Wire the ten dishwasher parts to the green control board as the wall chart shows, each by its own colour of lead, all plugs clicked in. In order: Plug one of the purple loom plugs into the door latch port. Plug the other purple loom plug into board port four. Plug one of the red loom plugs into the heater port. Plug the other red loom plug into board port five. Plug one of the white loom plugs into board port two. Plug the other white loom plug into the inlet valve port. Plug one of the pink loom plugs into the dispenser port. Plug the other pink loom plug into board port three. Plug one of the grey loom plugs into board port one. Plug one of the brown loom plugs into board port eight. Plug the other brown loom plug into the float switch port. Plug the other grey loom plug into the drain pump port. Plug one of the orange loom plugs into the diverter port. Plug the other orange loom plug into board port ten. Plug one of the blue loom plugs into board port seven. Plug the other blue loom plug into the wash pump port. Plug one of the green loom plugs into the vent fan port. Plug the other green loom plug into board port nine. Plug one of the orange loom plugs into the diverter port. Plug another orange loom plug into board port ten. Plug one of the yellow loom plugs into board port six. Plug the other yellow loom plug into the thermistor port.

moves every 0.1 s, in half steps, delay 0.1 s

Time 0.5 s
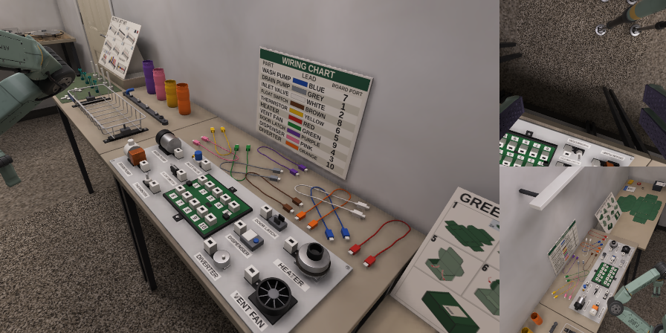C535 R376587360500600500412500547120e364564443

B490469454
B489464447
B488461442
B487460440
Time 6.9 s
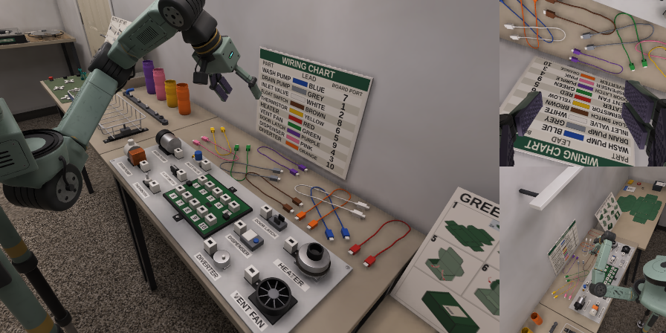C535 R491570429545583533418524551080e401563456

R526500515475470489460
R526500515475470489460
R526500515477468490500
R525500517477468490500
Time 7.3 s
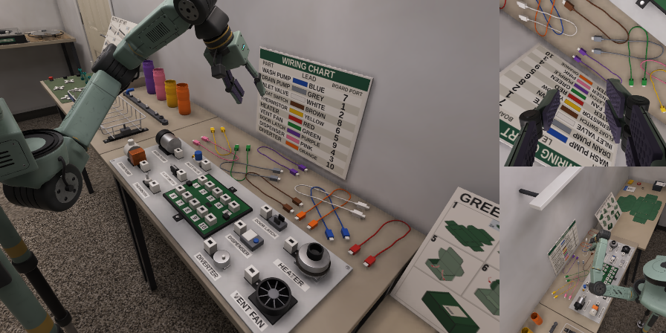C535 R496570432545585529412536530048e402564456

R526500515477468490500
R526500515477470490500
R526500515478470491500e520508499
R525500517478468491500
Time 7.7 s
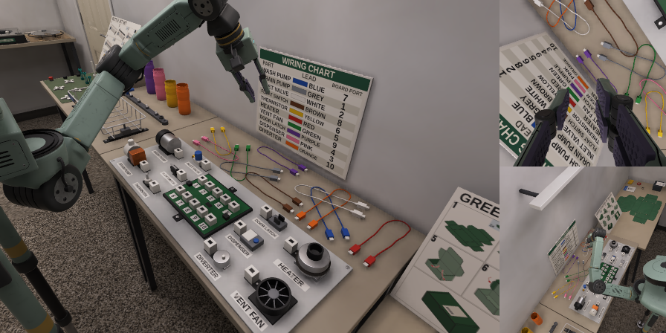C535 R502570435544587524411545500031e407565455

R525500517478468491500
R525500517477468493500
R525500517477468493500
R526500515477468493500
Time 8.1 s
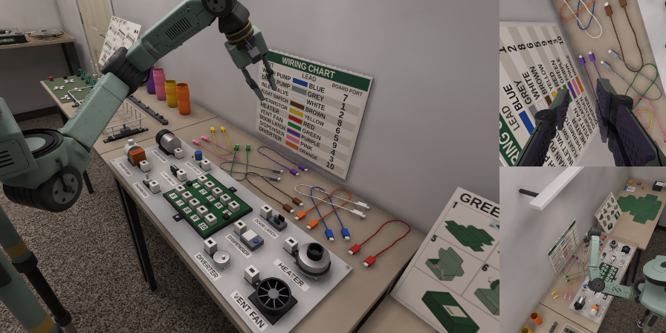C535 R506570439543588520415547475031e409565455

R526498515478468494500
R526498515478468494500
R526500515478468494500
R525500517477468496500
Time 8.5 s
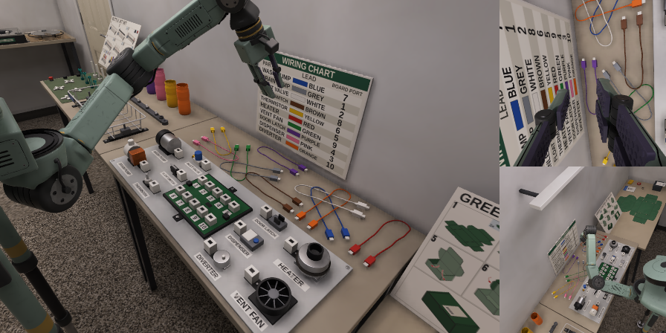C535 R512569442543589516426544450031e413565453

R525500517477468496500
R526500515479466497500
R526500515479466497500
R526502515479466497500
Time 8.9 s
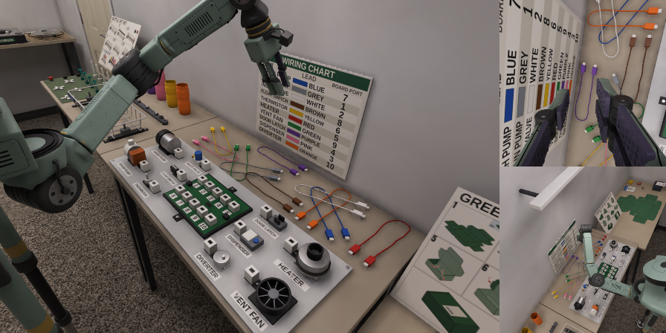C535 R517569445541590511442536427031e418566451

R525506517479468497500
R525508517479468497500
R522512514479468497500
R519516512480466498500
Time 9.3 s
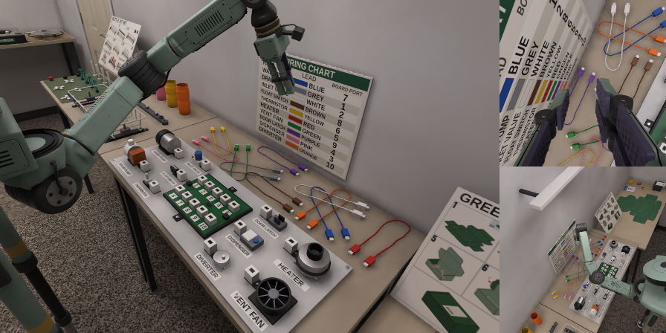C535 R522571448541591506461523411031e423566449

R519520512479466500500
R516524509479466500500
R510524506479470500500
R505516504487480499500
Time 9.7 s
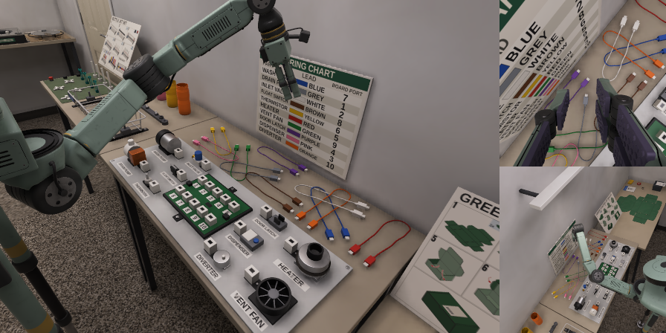C535 R526576451540592501487507401031e426569448

hold
hold
hold
hold
R502512501492486501500
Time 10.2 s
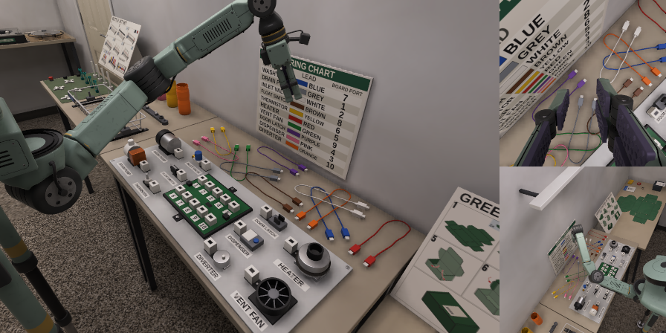C535 R526576451540592501491505401031e426569448

R503524503483474501500e506520508
R506532505479468503500
R505530504479466503500
R503528503478466504500
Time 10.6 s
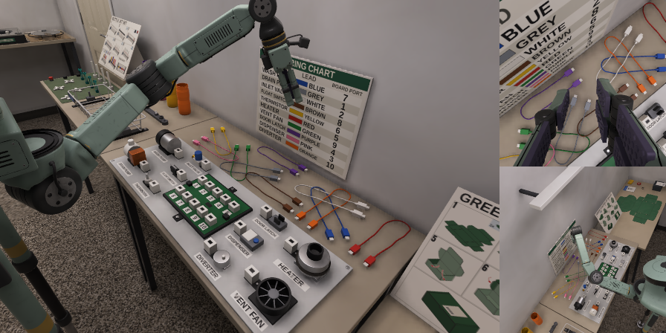C535 R527581452539592498508494401031e426573450

R503528503478466504500
R505530504479466503500
R505530504480466504500
R505530504479466506500
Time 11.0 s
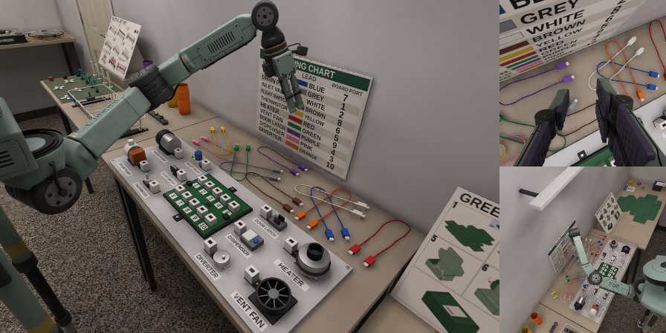C535 R528587452538592493533479408031e426577452

R506530502479466506500
R503530503479466506500
R503530503479466506500
R505530504479468506500
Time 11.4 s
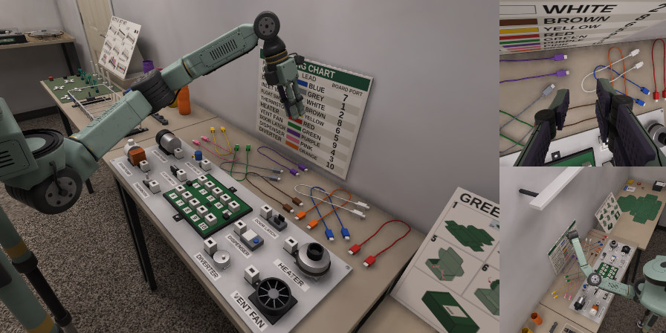C535 R528593453536592488555469422031e427580453

R506530502479466508500
R505528504479466508500
R503528503481466507500
R503530505481466507500
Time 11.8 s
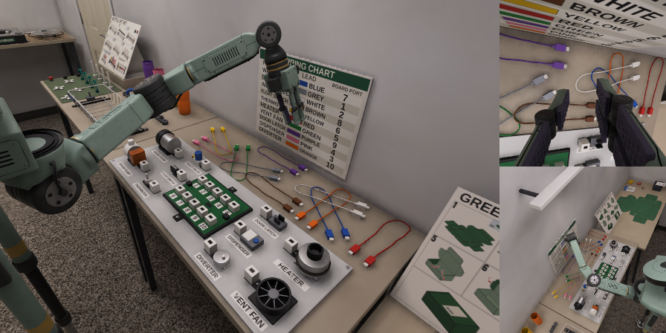C535 R529599453535592484571462441031e428583453

R505530504481468510500
R506530502481468510500
R504530501481468510500
R503530503481466510500
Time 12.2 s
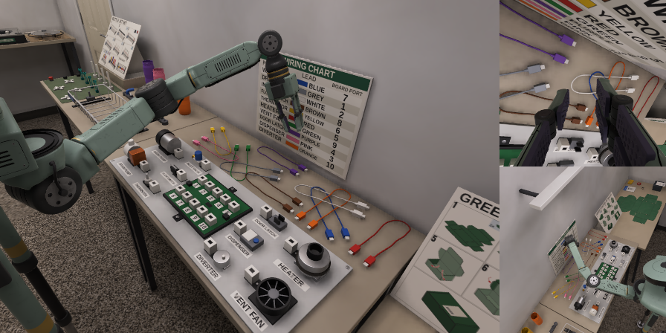C535 R530605454534592479585461465031e428586454

R505530504481466510500
R505530504481466510500
R503530503481468513500
R502528504481468513500
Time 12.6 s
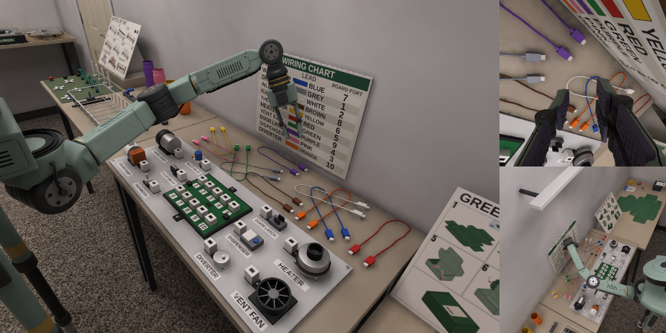C535 R531612455533591474593464495031e429590455

R505530504481466513500
R505530504481466513500
R506530502482468514500
R503530503482468514500
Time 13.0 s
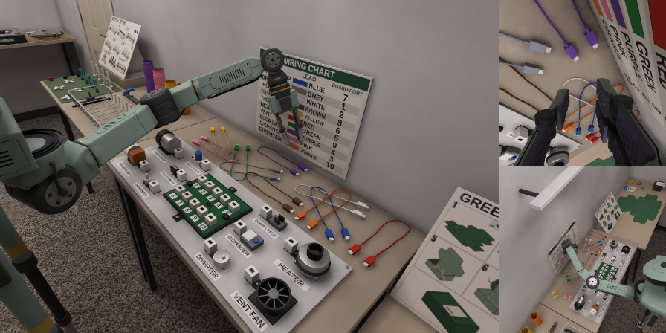C535 R532618456532590469594474522031e430593455

R504530501482466514500
R505530504482466514500
R505532504482468514500
R507548504484468515500
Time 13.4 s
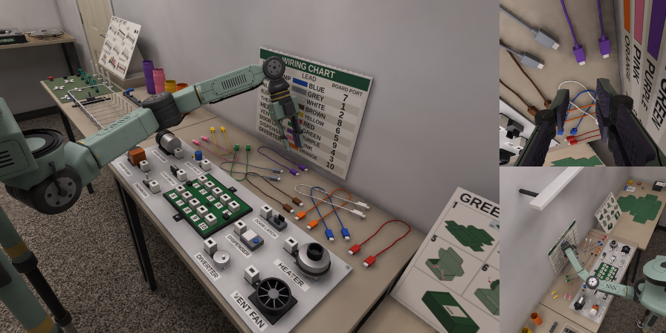C535 R533624456530589465588488546031e431596454

R509558505484470515500
R506544502489480509500
hold
R499500502
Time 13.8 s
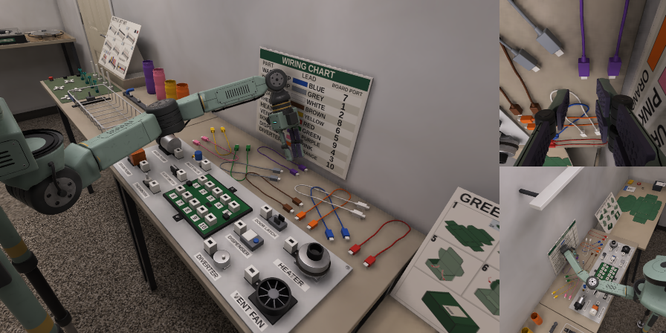C535 R534633457529588462579500561031e432600454

hold
R502506501
R500534500504500495500e487530512
R500560500508498491500
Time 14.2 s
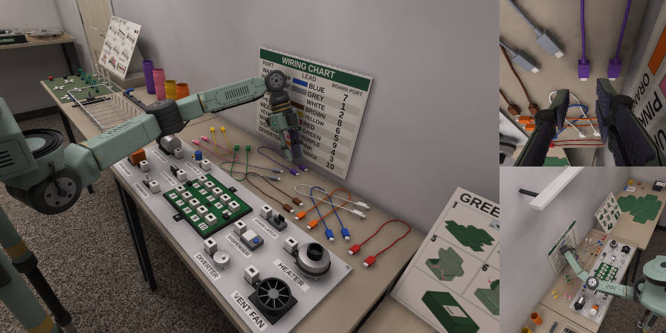C535 R534634457530588462579500561031e432600454

R500562503
R502542501503500497500
R501522498
hold
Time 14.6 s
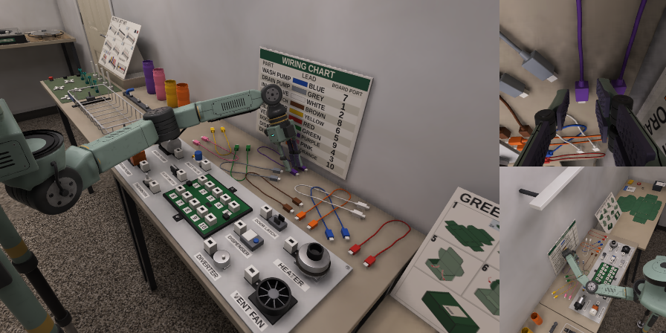C535 R534645457533588466578494562031e428609457

hold
R497500500500500500469
hold
R500500500
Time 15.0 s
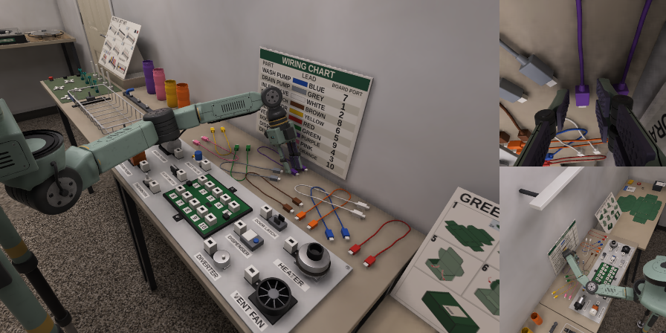C535 R534645457533588466579494562028e427609458

hold
hold
hold
R500494500502500501500
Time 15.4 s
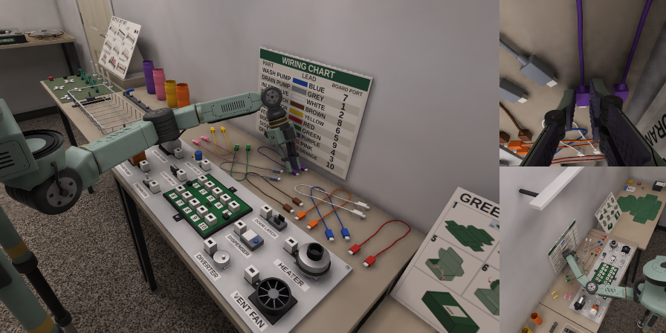C535 R534645457533588466579494562016e427609458

R501460498512498508500
R503430497519498514500
R501438496516500512500
R501474498
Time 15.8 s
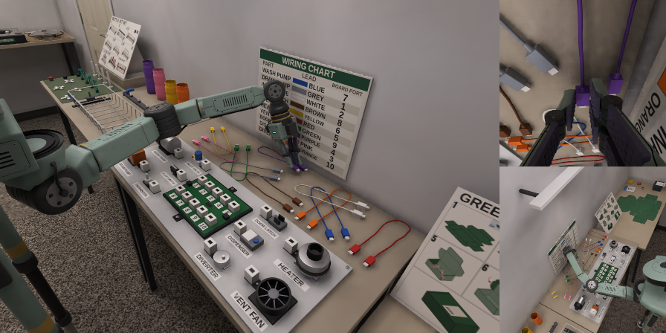C535 R534638457529592472578494562015e430602456

hold
hold
hold
R495478493509508492500
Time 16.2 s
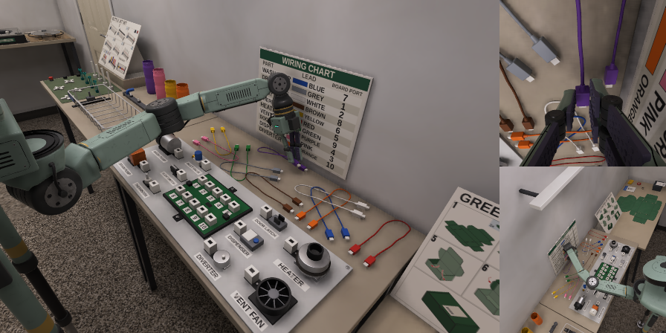C535 R535635457527593475579494562015e432599454

R492458488519518485500
R491444486524524481500
R492444485526524483500
R493446486524524484500
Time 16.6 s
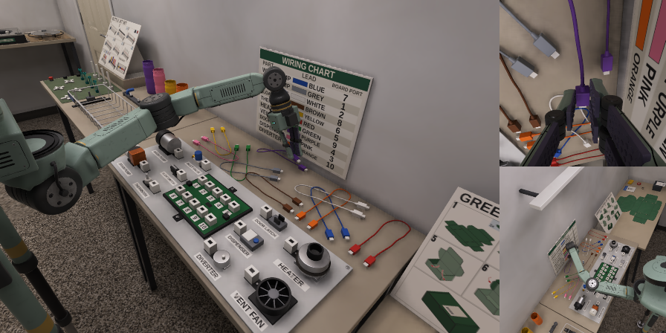C535 R533628455532593482583481552015e427596457

R492448485524524484500
R489448479526524486500
R486452474528524487500
R484462467528524487500
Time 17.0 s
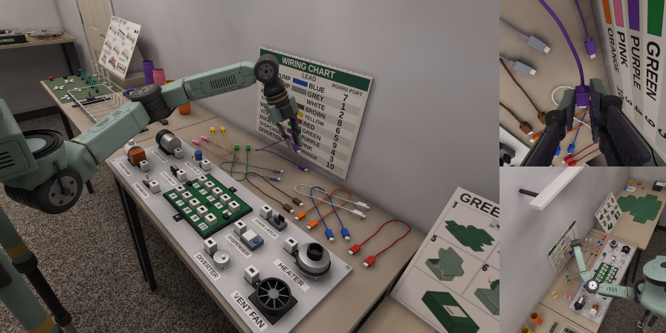C535 R531616451541591495588462529015e420589459

R480472459528522487500
R476484452529522488500
R474492448531522490500
R474500448531522492500
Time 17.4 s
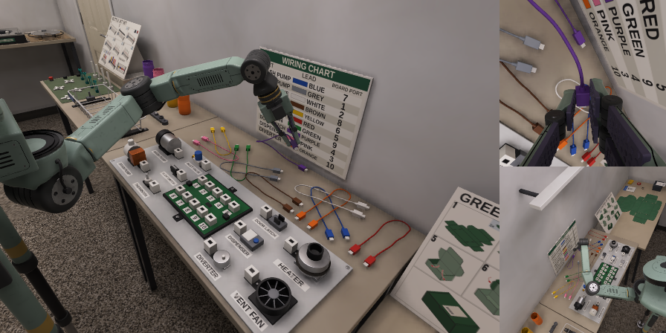C535 R528611443549587505587451509015e414586461

R473502449529522494500
R474502448529522494500e485486502
R474502448532520494500e489486501
R475502446534520495500e494476495
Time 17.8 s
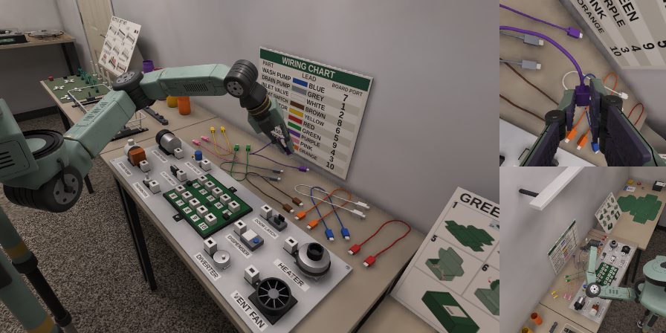C535 R521611431556581517583447481015e409581462

R474502448532518497500
R473502449532518497500
R474502448534518498500e511484491
R474502448535518499500e524500491
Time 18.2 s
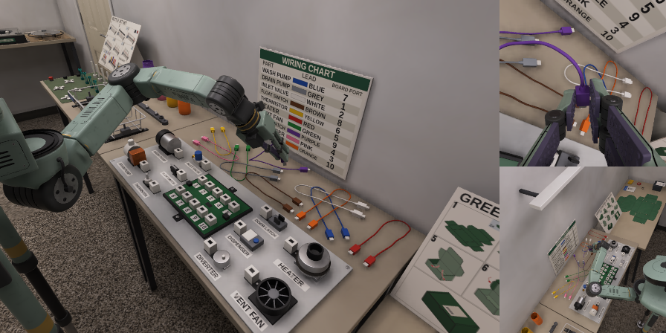C535 R516612420561574528577452458015e409576460

R475502449534516501500e533508489
R475502449535516499500e537504485
R475502446535514499500e538488478
R475508446536514502500e545488473
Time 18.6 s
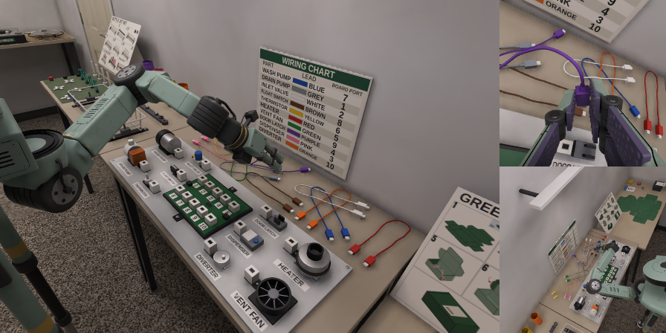C535 R511612410565565538571465439015e416576457

R475516449537512503500e551492470
R479528457537512503500e550492467
R484542464537512503500
R488562474533510505500
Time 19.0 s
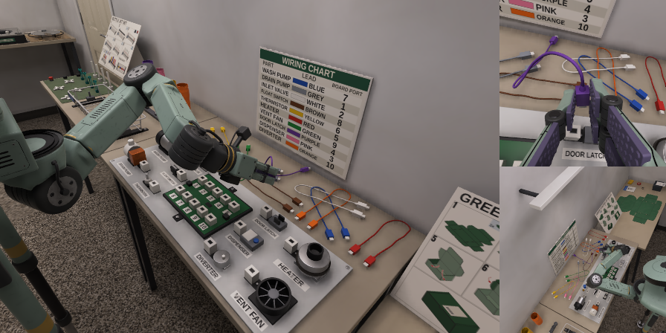C535 R507615401568557547566482427015e424575452

R490576481530508505500
R495554490519504503500
R497522495
hold
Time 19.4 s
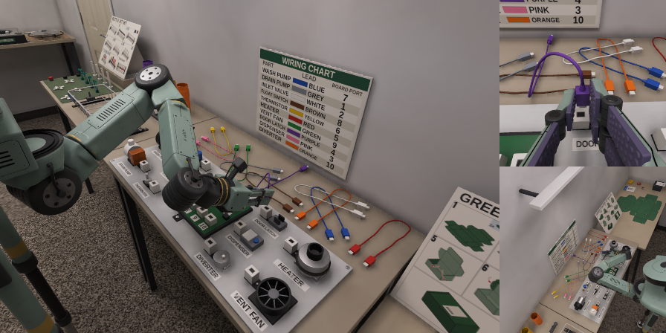C535 R505628397569548554562499421015e433574445

hold
R502514504502502501500
R500526506502504501500
R500528506
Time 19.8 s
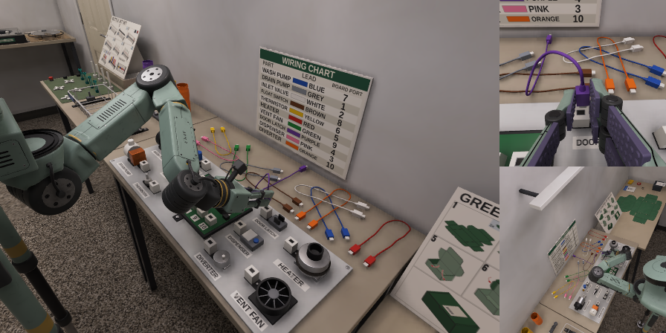C535 R505630397569548553561500421015e433575446

R500518503
R500512500
R498510499
R500512500
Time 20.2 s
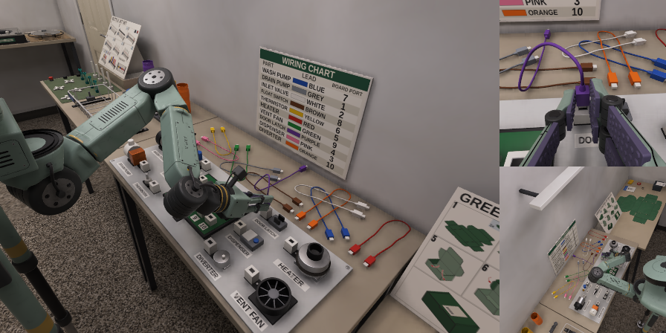C535 R505633397570548553560500420015e434577446

R500516500500500503500
R502520501498500506500
R503526503495500509500
R503524503
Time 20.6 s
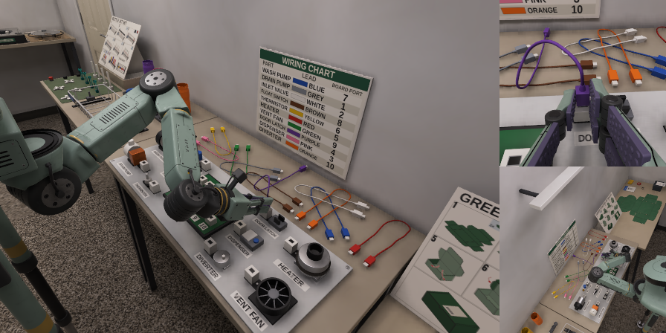C535 R505635397570549553560501420015e434578446

hold
hold
R500508503496500505510
R500502503496500505511
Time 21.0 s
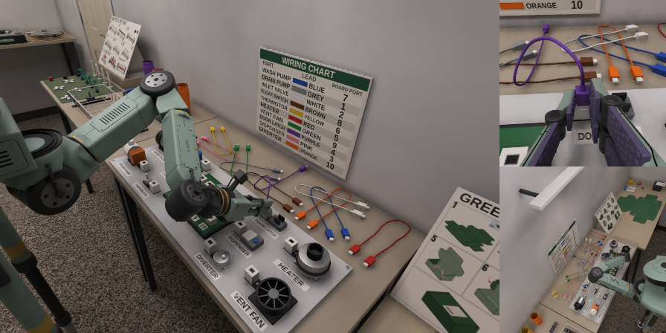C535 R505636397569550553560501420015e434578447

R503496503
hold
hold
R495496496
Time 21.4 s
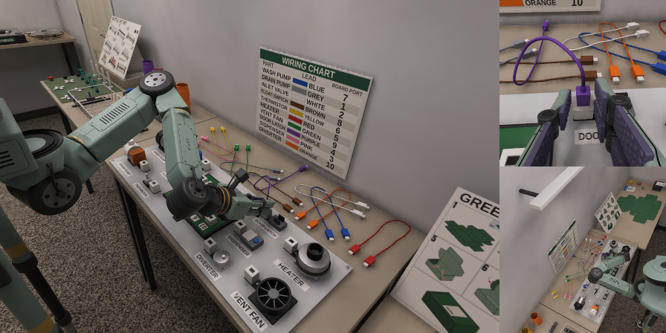C535 R505636398568552552560500420026e433578447

R469478478
R445456460500502503504
R457440467498506514500
R484434488492510527500
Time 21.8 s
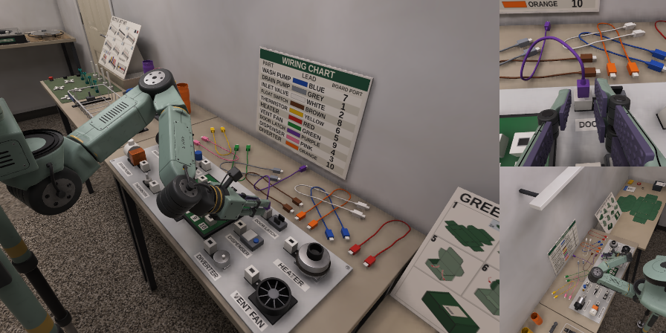C535 R500632394568552551560501420027e434576446

R502432504488512535500
R505430507488514535500
R514434512489516533500
R526444522488516532500
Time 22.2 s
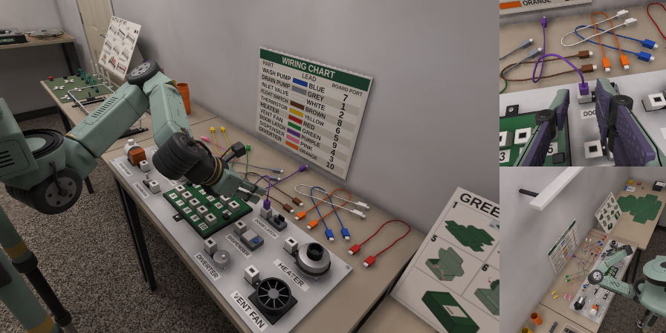C535 R498616393557571540551508414030e425572450

R539462534487518533500
R548478542485518532500
R551490545486518531500
R551496545485518529500
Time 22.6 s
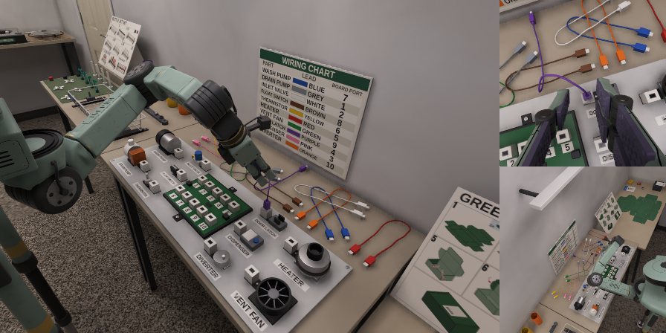C535 R506609400543587526537509408030e424575452

R551500548485520529500
R553500549483520528500
R554500548485520526500
R553498546485520526500
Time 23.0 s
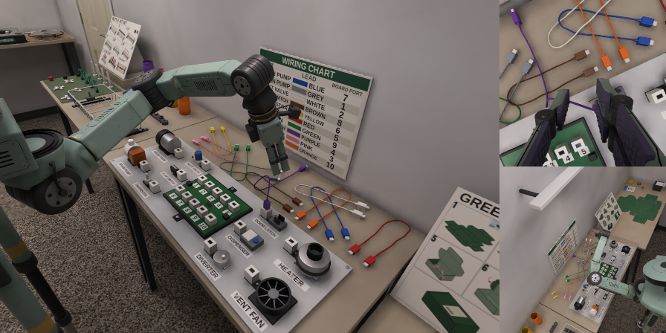C535 R515608408528595512524505403030e429579451

R553500546483522525500
R550502544482520524500
R532504528490512515500
hold
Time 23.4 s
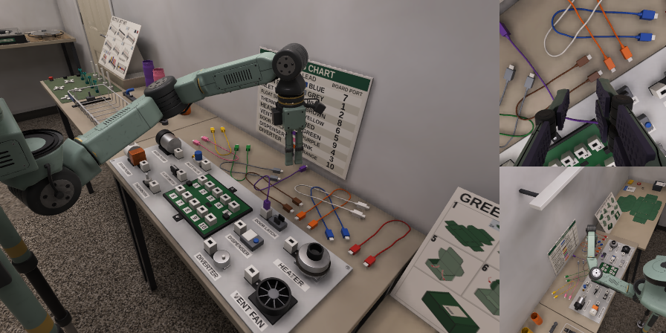C535 R527608419508600494509494401030e441581442

R502500501501500498500
R499498502
hold
B505506500
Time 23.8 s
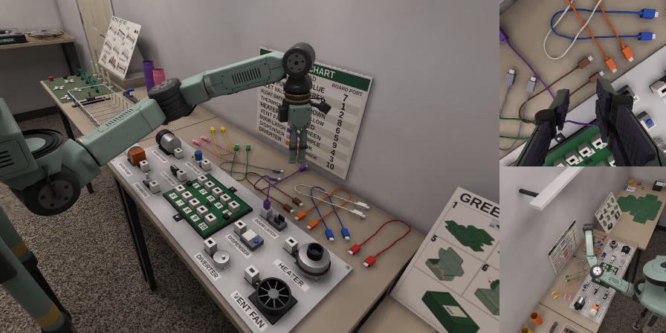C535 R527609419507600494508493401030e441581442

B514515500
B523525501
B527529501
B526529501
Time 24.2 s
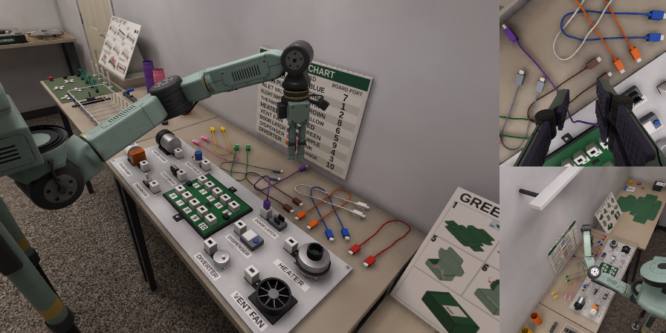C535 R527608426507600495508494400030e441581449

B520522500
B511512500
hold
hold
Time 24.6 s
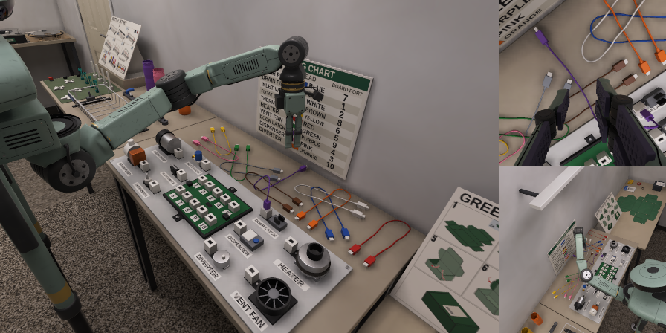C535 R527609440507600494508493401030e441581462

hold
hold
hold
hold
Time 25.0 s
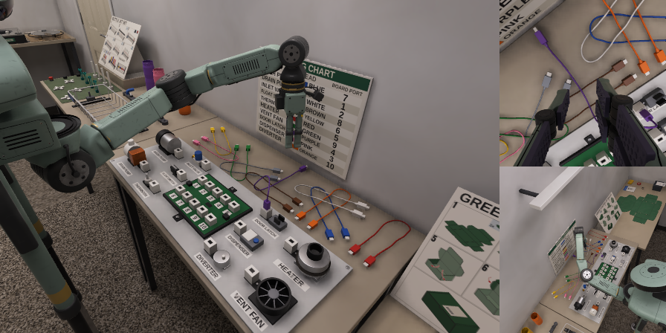C535 R527609439507600494508494401030e441581462

R520528517493506508500
R536550532488518514500e539512465
R530546526492548509500e532506467
R512516511498580496500
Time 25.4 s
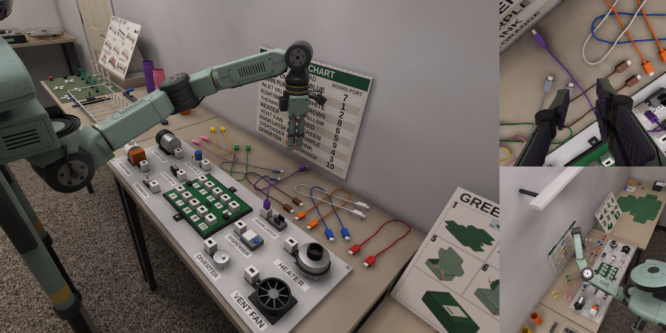C535 R532615443500599489500489401030e447583457

R500498500502598489500
R500498500503600487500
R502502501503598487500
R502500501502598489500
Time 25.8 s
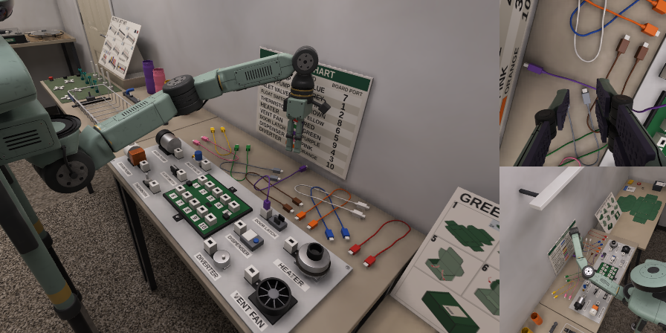C535 R532616444500599489445491417030e447583456

R500498500502600489500
R500500500502594489500
R500502500501560493500
R500500500500522497500
